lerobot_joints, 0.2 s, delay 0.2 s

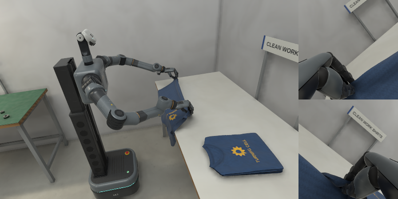R joints 34 64 -57 99 -8 -38 90, 688 -256 921, 49 0 -87, 87 -1 49, 0, tips 15 36 124, 24 49 124, 6 49 125, -13 46 120. L joints 47 66 -66 67 -56 1 142, 749 329 924, 48 -9 -87, -86 16 -49, 1, tips 16 -36 124, 24 -53 125, 6 -54 126, -13 -48 121. Torso joints 662. Base. Camera 340 -1249 1655, 7 86 -51, 98 -14 -11
{"right_j1.pos": 33.9, "right_j2.pos": 63.9, "right_j3.pos": -57.3, "right_j4.pos": 98.7, "right_j5.pos": -8.1, "right_j6.pos": -38.4, "right_j7.pos": 90.0, "right_grip.pos": 0, "right_thumb_x.pos": 15.4, "right_thumb_y.pos": 35.6, "right_thumb_z.pos": 124.4, "right_index_x.pos": 23.6, "right_index_y.pos": 48.7, "right_index_z.pos": 124.3, "right_middle_x.pos": 5.6, "right_middle_y.pos": 48.8, "right_middle_z.pos": 125.4, "right_ring_x.pos": -12.5, "right_ring_y.pos": 46.2, "right_ring_z.pos": 119.9, "left_j1.pos": 47.4, "left_j2.pos": 65.9, "left_j3.pos": -65.7, "left_j4.pos": 66.8, "left_j5.pos": -56.5, "left_j6.pos": 1.5, "left_j7.pos": 142.5, "left_grip.pos": 1, "left_thumb_x.pos": 15.8, "left_thumb_y.pos": -35.7, "left_thumb_z.pos": 124.0, "left_index_x.pos": 23.9, "left_index_y.pos": -52.5, "left_index_z.pos": 125.4, "left_middle_x.pos": 5.6, "left_middle_y.pos": -53.9, "left_middle_z.pos": 126.0, "left_ring_x.pos": -12.6, "left_ring_y.pos": -47.6, "left_ring_z.pos": 121.2, "t1.pos": 661.6, "forward.pos": 0.0, "left.pos": 0.0, "turn_left.pos": 0.0}

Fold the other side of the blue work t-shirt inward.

{"right_j1.pos": 35.5, "right_j2.pos": 63.0, "right_j3.pos": -59.0, "right_j4.pos": 96.3, "right_j5.pos": -7.9, "right_j6.pos": -37.5, "right_j7.pos": 90.6, "right_grip.pos": 0, "right_thumb_x.pos": 18.9, "right_thumb_y.pos": 57.8, "right_thumb_z.pos": 116.3, "right_index_x.pos": 22.8, "right_index_y.pos": 37.5, "right_index_z.pos": 119.9, "right_middle_x.pos": 5.6, "right_middle_y.pos": 41.9, "right_middle_z.pos": 121.6, "right_ring_x.pos": -12.8, "right_ring_y.pos": 46.0, "right_ring_z.pos": 119.8, "left_j1.pos": 46.2, "left_j2.pos": 62.5, "left_j3.pos": -62.5, "left_j4.pos": 62.8, "left_j5.pos": -56.4, "left_j6.pos": 3.6, "left_j7.pos": 139.4, "left_grip.pos": 0, "left_thumb_x.pos": 18.6, "left_thumb_y.pos": -56.8, "left_thumb_z.pos": 116.3, "left_index_x.pos": 22.9, "left_index_y.pos": -40.2, "left_index_z.pos": 120.5, "left_middle_x.pos": 5.6, "left_middle_y.pos": -46.4, "left_middle_z.pos": 122.5, "left_ring_x.pos": -13.1, "left_ring_y.pos": -48.2, "left_ring_z.pos": 121.1, "t1.pos": 662.0, "forward.pos": 0.0, "left.pos": 0.0, "turn_left.pos": 0.0}
